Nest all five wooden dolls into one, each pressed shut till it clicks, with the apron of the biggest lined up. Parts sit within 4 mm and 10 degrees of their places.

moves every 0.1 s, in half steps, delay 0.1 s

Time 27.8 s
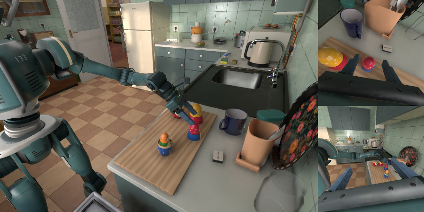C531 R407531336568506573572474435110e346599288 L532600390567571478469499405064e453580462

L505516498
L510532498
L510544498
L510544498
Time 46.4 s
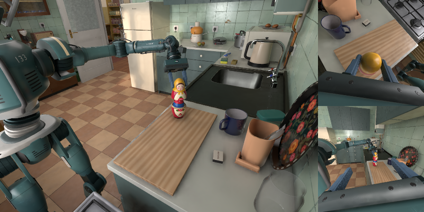C531 R407531336568506573572474435110e346599288 L521584429513578438402500480054e444549491

L500540500
L500530500
L500518500
L500512500
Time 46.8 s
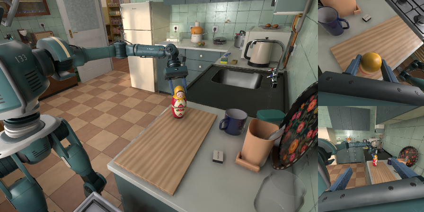C531 R407531336568506573572474435110e346599288 L521592429513578438402500480054e444550491

L500510500
L500510500
L500512500
L500516500
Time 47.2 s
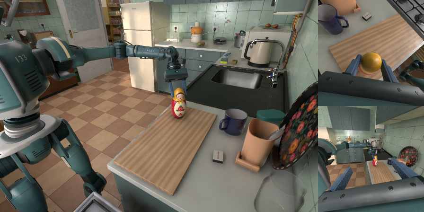C531 R407531336568506573572474435110e346599288 L521594429513577438402500480054e444551491

L499520502
L499524502
hold
L500522500504502502500
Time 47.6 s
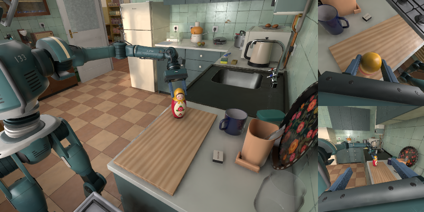C531 R407531336568506573572474435110e346599288 L521594429514577437402501479054e443551491

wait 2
L500514500
L500506500
L500496500
L498488499
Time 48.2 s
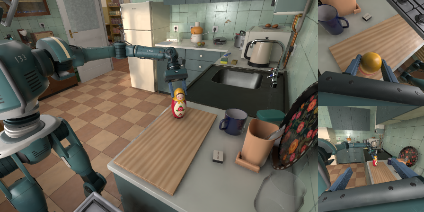C531 R407531336568506573572474435110e346599288 L521594429514577438402501480054e444551491

L498488499
hold
hold
hold
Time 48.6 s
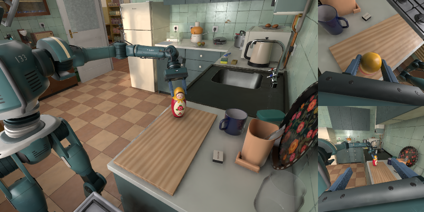C531 R408531336568506573572474435110e346599288 L521593429513578438402501480054e444550491

L500502500
L500506500
L500506500e499492502
L500504500500500500526
hold
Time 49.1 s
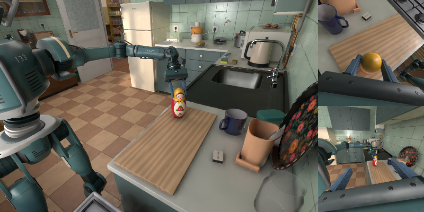C531 R407531336568506573572474435110e346599288 L521594429513578438402500480054e444550491

hold
hold
hold
hold
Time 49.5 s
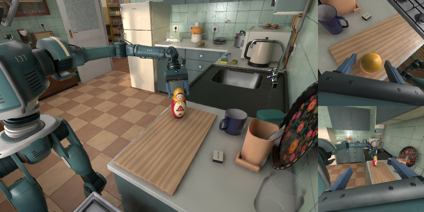C531 R407531336568506573572474435110e346599288 L521594429513578438402501480080e444549491

L499498502
L497482512
L493462521
L483444525
L469434522
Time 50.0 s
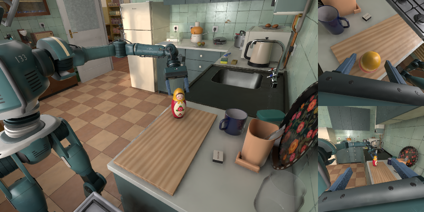C531 R407531336568506573572474435110e346599288 L520589432513578438402501480080e441547493

L449432507
L435440490
L429448479
L433458479
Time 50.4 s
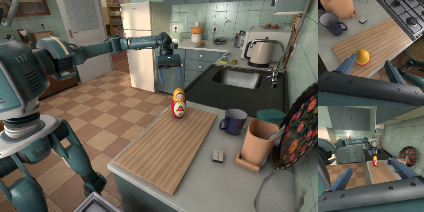C531 R407531336568506573572474435110e346599288 L510576433513578439402501480080e435544499

L449470483
L468480489
L485490494
hold
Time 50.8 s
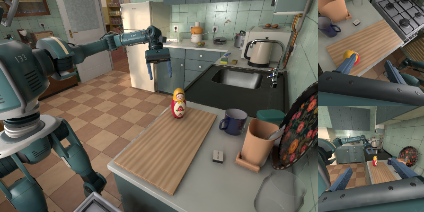C531 R407531336568506573572474435110e346599288 L498569430513578439402501480080e429541503

hold
hold
hold
hold
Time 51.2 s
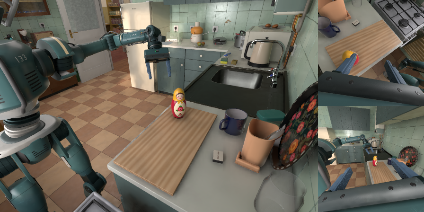C531 R407531336568506573572474435110e346599288 L498569430513578439402501480080e429541503

hold
hold
hold
hold
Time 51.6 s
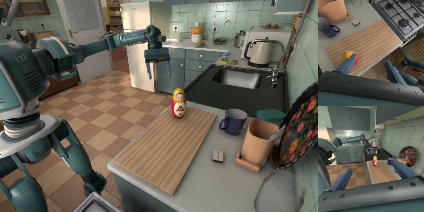C531 R407531336568506573572474435110e346599288 L498569430513578439402501480080e429541503

done
